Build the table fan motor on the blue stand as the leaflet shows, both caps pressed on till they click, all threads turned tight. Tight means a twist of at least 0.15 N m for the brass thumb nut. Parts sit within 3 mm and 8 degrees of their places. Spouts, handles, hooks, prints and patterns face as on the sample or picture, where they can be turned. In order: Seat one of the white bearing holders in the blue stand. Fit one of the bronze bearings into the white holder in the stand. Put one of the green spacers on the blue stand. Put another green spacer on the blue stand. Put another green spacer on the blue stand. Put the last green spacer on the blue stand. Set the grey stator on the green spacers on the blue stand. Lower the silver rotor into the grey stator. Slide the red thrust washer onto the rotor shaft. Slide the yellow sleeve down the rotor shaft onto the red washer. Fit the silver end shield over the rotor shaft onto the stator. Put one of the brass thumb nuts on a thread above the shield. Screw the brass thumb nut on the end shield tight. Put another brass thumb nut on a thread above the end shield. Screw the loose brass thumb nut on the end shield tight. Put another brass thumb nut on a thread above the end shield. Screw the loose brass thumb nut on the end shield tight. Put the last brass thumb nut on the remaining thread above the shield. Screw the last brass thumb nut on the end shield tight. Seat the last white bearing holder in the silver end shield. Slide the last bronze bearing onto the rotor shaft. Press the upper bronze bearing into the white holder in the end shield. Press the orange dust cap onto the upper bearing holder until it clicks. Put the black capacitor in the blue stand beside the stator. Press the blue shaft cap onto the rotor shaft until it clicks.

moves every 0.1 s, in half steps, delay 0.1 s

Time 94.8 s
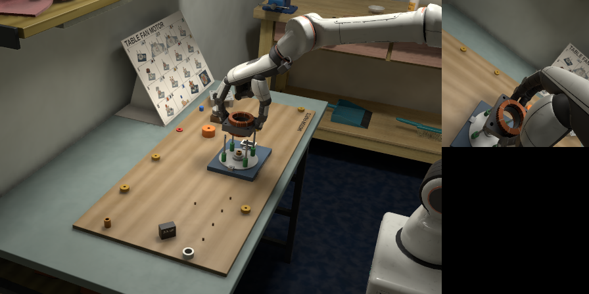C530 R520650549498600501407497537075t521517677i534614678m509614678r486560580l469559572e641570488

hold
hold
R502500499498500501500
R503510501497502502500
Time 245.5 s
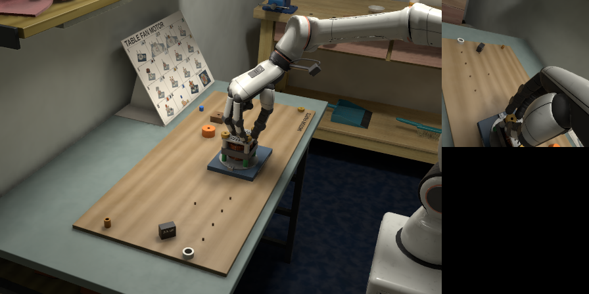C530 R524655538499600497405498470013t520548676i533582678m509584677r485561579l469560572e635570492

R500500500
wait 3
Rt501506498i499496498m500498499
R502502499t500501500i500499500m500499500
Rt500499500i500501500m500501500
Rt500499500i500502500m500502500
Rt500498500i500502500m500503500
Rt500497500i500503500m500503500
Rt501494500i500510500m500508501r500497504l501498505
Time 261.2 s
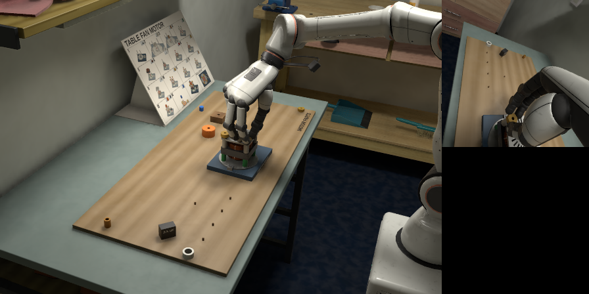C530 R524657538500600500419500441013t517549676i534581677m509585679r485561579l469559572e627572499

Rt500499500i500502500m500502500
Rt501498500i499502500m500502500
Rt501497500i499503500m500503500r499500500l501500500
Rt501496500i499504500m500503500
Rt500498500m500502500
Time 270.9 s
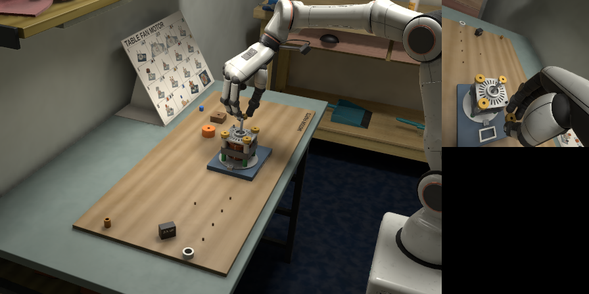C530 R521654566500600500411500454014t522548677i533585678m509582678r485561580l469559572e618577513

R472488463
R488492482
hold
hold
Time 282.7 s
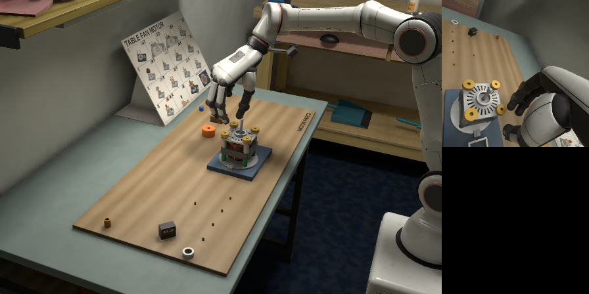C530 R513656566500600499411499455028t521542677i533591678m509591678r486557594l470556585e614579514

R530496424
R541496467t504501500
R528498527t506504499
R502500567t501501500
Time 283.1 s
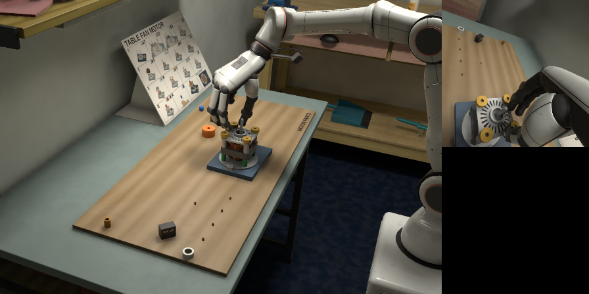C530 R517655556499600501411500455028t521541677i533591678m509591678r486557594l470556585e619575508

R481500564
R489504515
R507504461
R510498452
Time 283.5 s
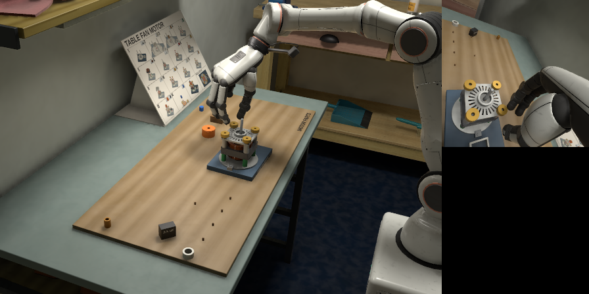C530 R514656565500600499411499455028t521542677i533591678m509591678r486557594l470556585e615578513

hold
hold
hold
R502498499500466500500t500502500i500498500m500497500
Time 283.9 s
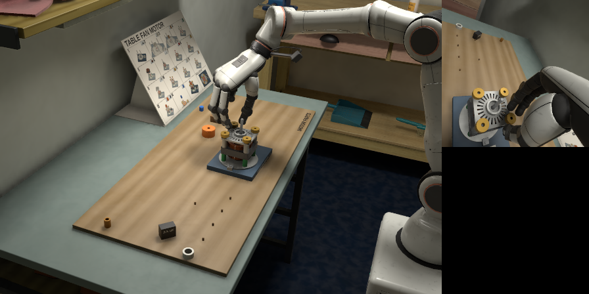C530 R515656559500600500411500455028t521542677i533591678m509591678r486557594l470556585e618576509

R502498499500436500500t500505499m500498499r500500499l500500499
R501500502499452498500t500502500m500498500r501500500l500499500
R502498499497482499500r501500500l501500500
R503498498r500500501
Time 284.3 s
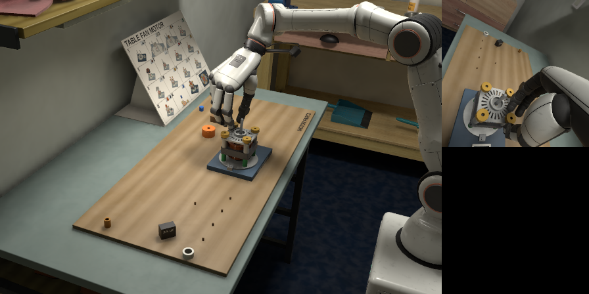C530 R515656559499600500429500430023t521545677i533589678m509589678r486557594l470555585e611580516

Rr499500500
Rt500504500i500497500m500497500
R502500499t500506500i500495500m500495500
R502502499t500506500m500494500
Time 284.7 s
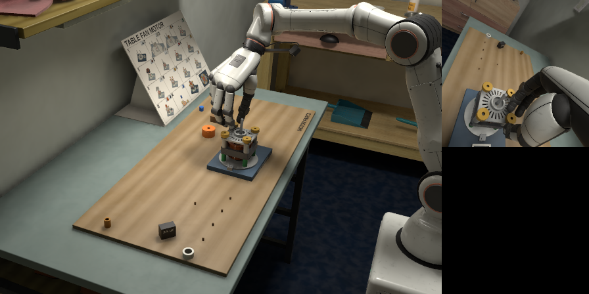C530 R515656559499600500429499430022t521545677i533588678m509588678r486557594l470556585e610581516

R502502499t500501500i500495500m500498500
Rt500507498i500498499m500497498
Rt501517494i499493497m500493496r500501496l500500497
R503502501502502499500t503527491i498489496m499488495r500500496l500500496
R502500499500516500500t503529490i498488496m499487495r500500496l501500496
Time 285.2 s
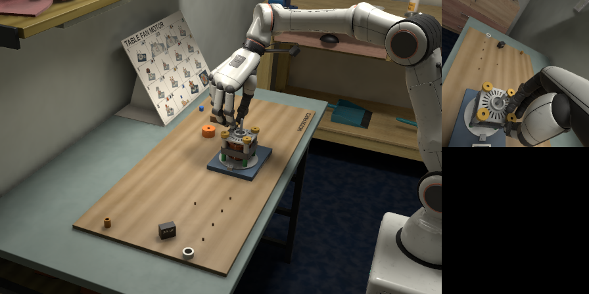C530 R515656559499600500429499430015t522548677i534584678m509585678r486557593l470556584e610581516

R502500499500532500500i498488496r500500496l501501496
R502500499500548500500r500500496
R502500499501558502500r500501496l501501497
R502500499501562502500r500501496l500501497
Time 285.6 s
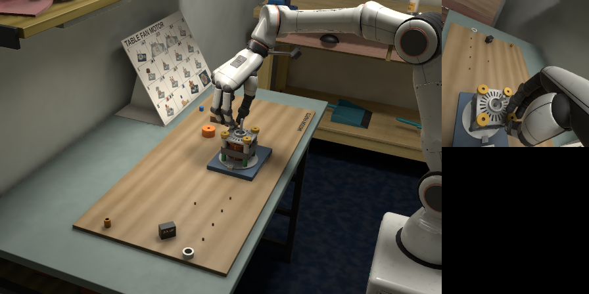C530 R516657559500600499415500447013t521550677i534583678m509584678r486557587l470557579e615577512

R502500499503560501500
R500500500503552501500t504526490m499487494r500501496l500501497
R500500500503542501500
R500500500501524502500i497488496r499501497l500501497
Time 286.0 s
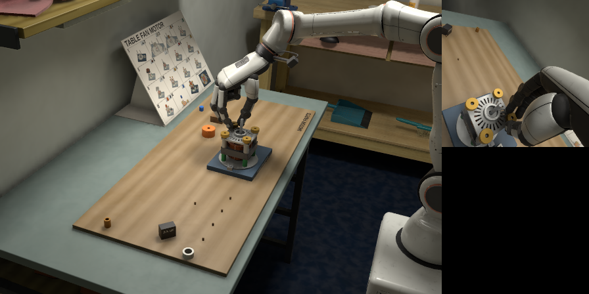C530 R516657559500600499401500488012t521550677i534583678m509584678r486558583l470558576e624573502

hold
Rm500488495r499502498l500501498
hold
R499500503503502501500
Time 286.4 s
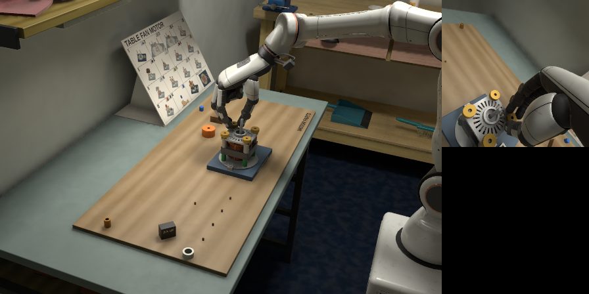C530 R516657559500600499400500499012t521550676i533583678m508584678r485559580l469559572e626572500

R499500503502520499500
R501500502500540500500
R501500502500550500500
R501500502503542501500
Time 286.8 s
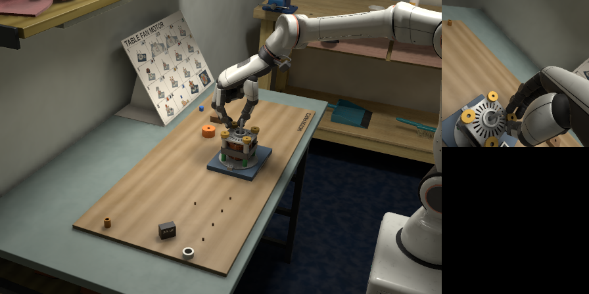C530 R516657559500600499401500514012t521550676i533583678m508584678r485560580l469559572e629572497

R499500503503522501500
hold
hold
R501500504502518499500t506527490r500501499
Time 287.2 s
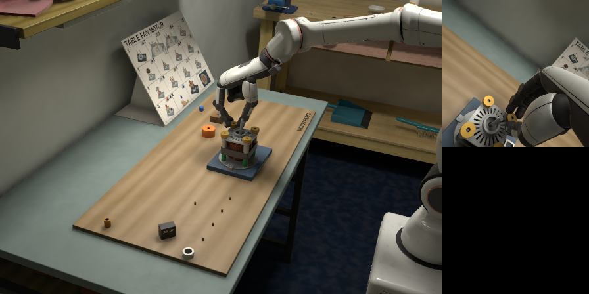C530 R516657559499600499406500533012t520550676i533583678m509584678r485560580l469559572e631571495

R501500504502538499500
R502500503500546500500
R501500504500538500500
R501500504502520499500
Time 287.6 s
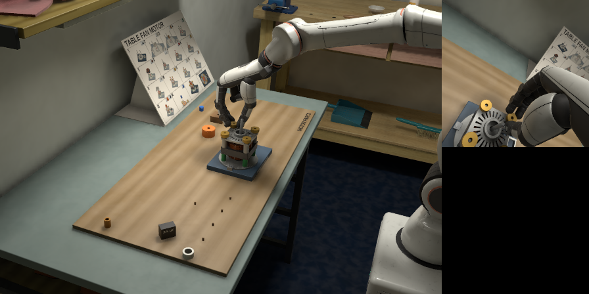C530 R515657558499600499417500556012t519550676i533583678m509584678r486561579l469559572e633571493

hold
Rt509527491
hold
R501500502500500500500
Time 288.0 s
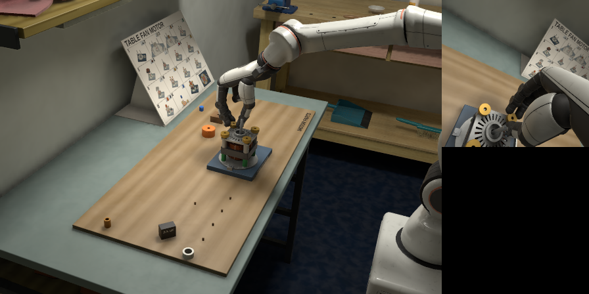C530 R515657558499600499420500560012t519550676i533582677m509584678r486561579l469559572e633571493

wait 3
R500500500500500500500
Rt510527490
hold
hold
R502500503500498500500t508521493i498492497m500491496
R502500506t503507498i499497499m500497499
